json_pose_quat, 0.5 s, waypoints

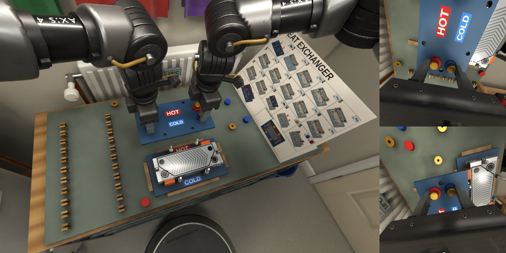R 549 -118 157, 0 0 -100, -100 2 0, 60. L 551 51 159, 1 1 -100, -100 1 -1, 60. Base. Camera 268 73 638, 42 -25 -87, -32 -94 12
{"right": {"position": [0.549, -0.118, 0.157], "rotation": [0.002, -0.701, 0.713, 0.000], "gripper": 0.060}, "left": {"position": [0.551, 0.051, 0.159], "rotation": [0.004, -0.704, 0.710, 0.000], "gripper": 0.060}, "base": [0.000, 0.000, 0.000]}

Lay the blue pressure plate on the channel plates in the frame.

{"right": {"position": [0.440, -0.127, 0.158], "rotation": [0.000, -0.703, 0.711, 0.002], "gripper": 0.050}, "left": {"position": [0.443, 0.042, 0.159], "rotation": [0.001, -0.703, 0.711, 0.000], "gripper": 0.050}}
